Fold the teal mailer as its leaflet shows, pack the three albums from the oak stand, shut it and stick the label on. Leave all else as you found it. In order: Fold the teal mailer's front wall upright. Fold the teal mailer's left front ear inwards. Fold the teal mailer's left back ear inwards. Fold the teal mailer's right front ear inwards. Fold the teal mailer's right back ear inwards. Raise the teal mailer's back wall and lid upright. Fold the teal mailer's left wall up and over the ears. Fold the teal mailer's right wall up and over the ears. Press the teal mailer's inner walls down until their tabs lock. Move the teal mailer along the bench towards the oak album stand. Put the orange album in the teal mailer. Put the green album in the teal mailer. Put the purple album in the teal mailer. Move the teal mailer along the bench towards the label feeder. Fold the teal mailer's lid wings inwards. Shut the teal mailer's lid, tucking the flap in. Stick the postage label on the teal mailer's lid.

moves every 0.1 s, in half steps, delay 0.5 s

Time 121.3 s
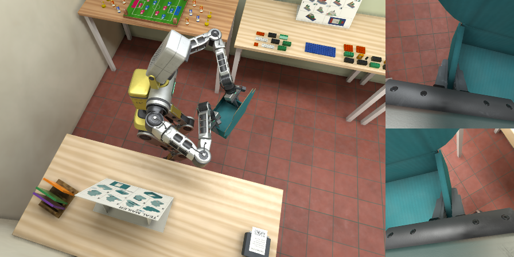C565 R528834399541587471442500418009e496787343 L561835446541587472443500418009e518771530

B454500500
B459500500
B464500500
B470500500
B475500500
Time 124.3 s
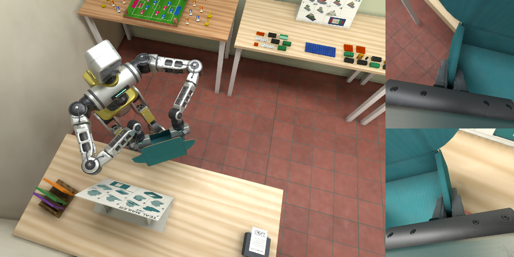C565 R424834359514587452404500472009e368787332 L479835375514587453404500471009e501771465

B500500458
R504498502 L501500502 B500500466
B500500476
B500500485
R504500502
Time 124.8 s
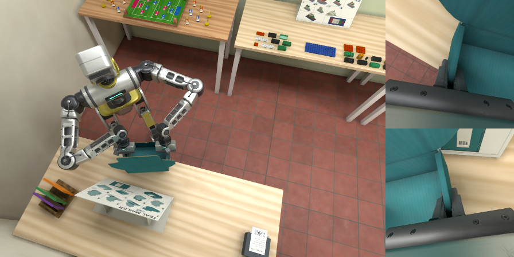C565 R398834350501587450400500499009e334787340 L455835350501587451400500498009e500771429

hold
hold
L498498501
hold
hold
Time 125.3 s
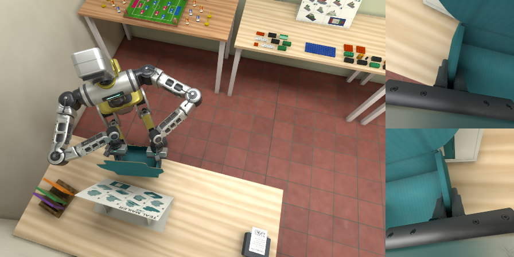C565 R388834348496587450400500508009e326787344 L446835344496587451400500508009e498772420

L497500500
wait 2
R494508499500502500500 L495506494500502500500
R489516499500506500500e494494499 L487514487498506501500
R482528499501510502500e496488498 L479526481498510501500
R477534500501512502500e496486498 L473532476498514501500
R474538500500514500500e494492499 L470536473500516500500
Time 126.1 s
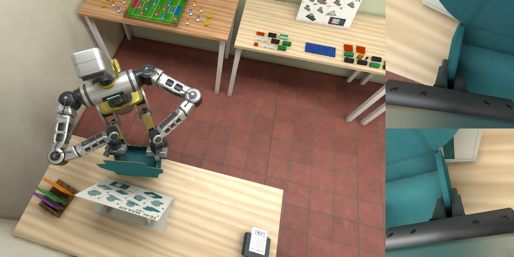C565 R389834349496587450400500508009e326787344 L446835344496587451400500508009e498771420

R476536502501514502500e494506502 L470534473500514500500
R480530501501512502500e493512503 L476528480498512501500
R486522501501508502500 L483520485498508501500
R493512501 L491510492
hold
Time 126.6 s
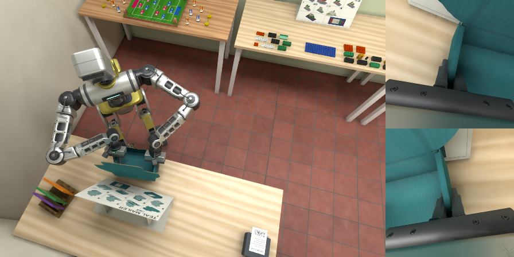C565 R384842349492587451402501518009e324785344 L440842338491587451402500518009e494775414

hold
R500500500500500500517 L500498500500500500517
hold
hold
R500500500501500502500
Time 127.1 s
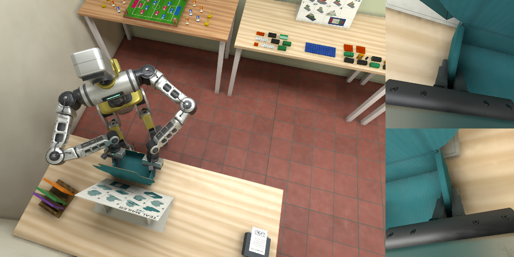C565 R380847349488587451403500524009e323787344 L436847335488587452403500524009e491778411

R500496500501500502509 L501498502498500501508
R501474502e501480494 L501478502
R501448504500500500503e507448489 L500454503500500500504
R501424514e516416487 L504434512
R499412524504496502500e515398493 L512426521e509474511
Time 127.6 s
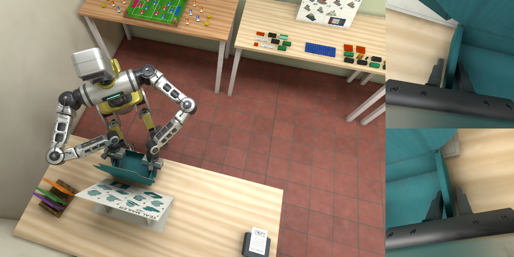C565 R380847349488587452403500524026e323787344 L436847335488587452403500524026e491778410

R483418517511490504500e473414501 L535436515e526464533
R460432502521482506504e429442514 L562456504
R447444489525476508500e401466521 L579474490
R441452484523474507500e397480532 L583488482
R437460479521472506500 L573494482
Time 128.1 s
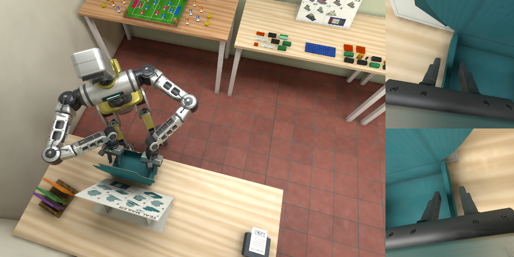C565 R381834351488587452403500524038e325777343 L437836336488587451403500524038e493773412

R431464476518470506504 L556496486
R429470473517468505500 L529498492
R428476471513466503500 L510500497
R426482470508464501500
R427484467507464499505
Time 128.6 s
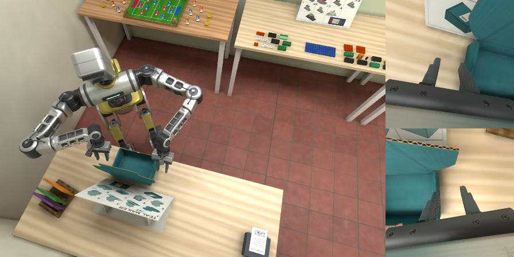C565 R367816349491594468400491501042e301761350 L457826335487587452403499524038e500768423

R430488464506464501500
R430492461504464499500
R429494460503464497500
R430494459502464496504
R434496456502464496500
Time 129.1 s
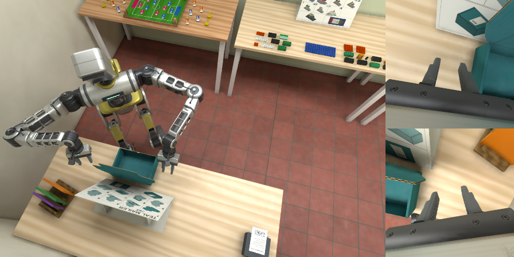C565 R349810342498597477405491472051e281764363 L461826334487587451403500524038e501768424

R435498452500464497500
R438498449500464497500
R440496448502462496504
R440494445502462496500
R443494443502464496500
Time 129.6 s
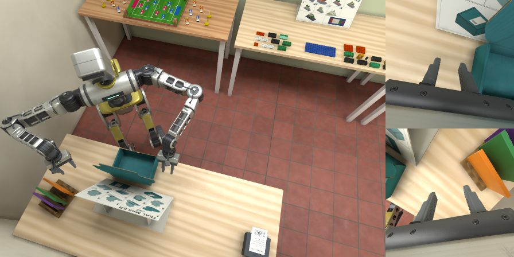C565 R329808332507598481419495442055e267769380 L461826334488587451403500524038e501768424

R453494451502470499500
R464496462502478499500
R482496478500488500500
R495498494
hold
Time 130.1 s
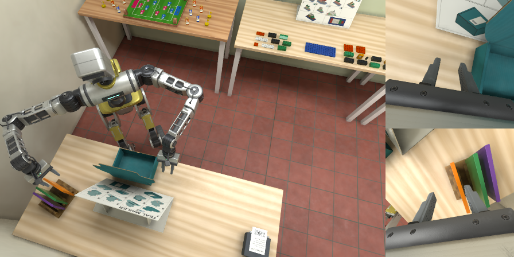C565 R311807316517598488446499416059e266770383 L461826334488587451403500524038e501768424

R500500500
hold
hold
hold
R502500499
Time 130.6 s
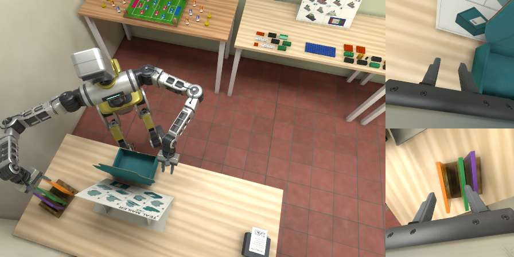C565 R306806311519598491455500411059e267769380 L461826334488587451403500524038e500768424

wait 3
R502512506500500500493
R504526515500502500480
R506540521500504500500
R508546522500504500492
R505552516
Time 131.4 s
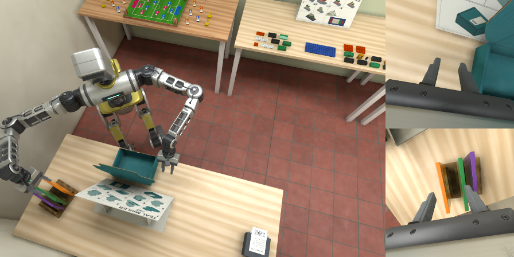C565 R306806311519598491455500411059e267769380 L461826334488587451403500524038e500768424

R502552509500502500497
R503546503
R501532502
R500516500
hold
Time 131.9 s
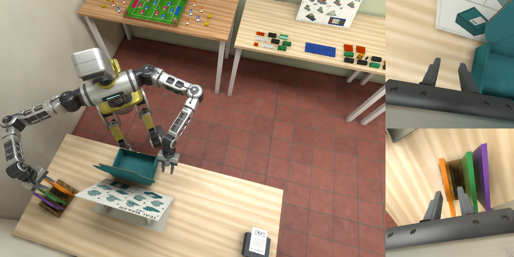C565 R308817315518598490453500412031e265771384 L461826334488587451403500524038e500768424

hold
R500500500500500500480
hold
hold
hold
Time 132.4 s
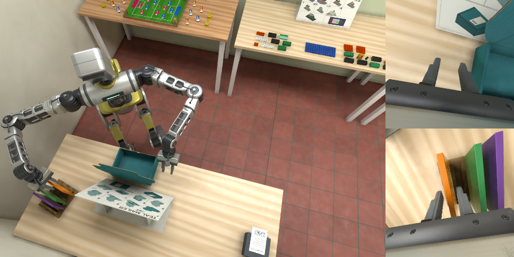C565 R308824315518598490452500412028e265771385 L461826334488587451403500524038e501768424

hold
R500500500500500500497
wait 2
R500472500
R503444503
R512428518501496502500
R526428538503492503500
R543448560502490506500
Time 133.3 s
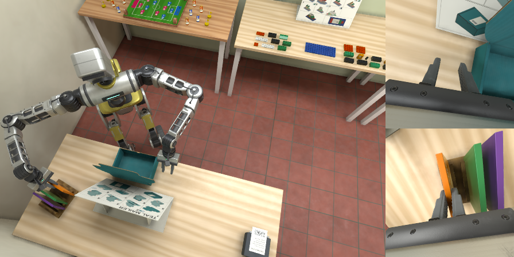C565 R308824315518598490452500412010e265771385 L461826334488587451403500524038e500768424

R556474576502488506500
R567486580502488506500
R573488577502488506500
R579490572501486507500
R583490564498488504500
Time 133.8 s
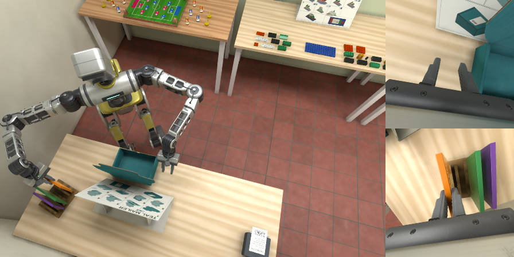C565 R312809321517598491455500410010e264770385 L461826334488587452403500524038e500768424

R589490556497490503500
R593490548495490504500e547480431
R597492537493490503500e562474421 L500500500
R601494529490492503500e578472416
R602498521487492503500e590474417
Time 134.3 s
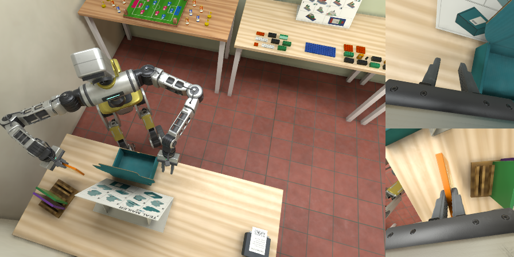C565 R331805342511599493466497406010e267769381 L461826334488587452403500524038e500768424

R604500514484494503500e602472423
R606502504482496499500
R608504497480496498500
R606506491479496499500
R605508487477496500500
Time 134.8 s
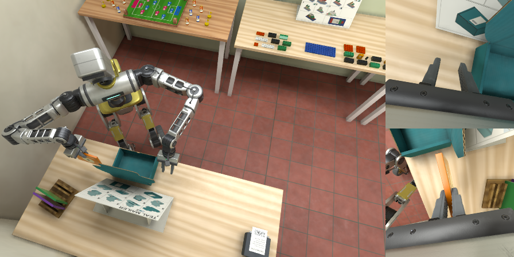C565 R358803352508599486475489404010e285763359 L460826334488587452403500524038e500768424

R604510482476498499500
R600510478475500497500
R586508479477500498500
R566506483482498499500
R537504488
